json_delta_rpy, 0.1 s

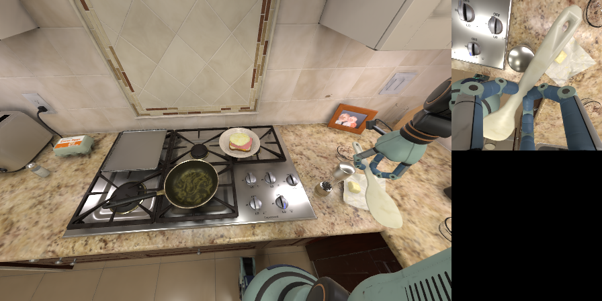R 346 -216 227, -1 1 -100, -13 -99 -1, 10, tips 0 -23 133, 5 6 132, -5 6 133. Base. Head 5 50. Camera 46 218 635, 64 5 -77, 9 -100 0

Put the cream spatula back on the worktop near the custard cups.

{"base": {"forward": 2.3, "left": -17.1, "turn_left": 0.0}}
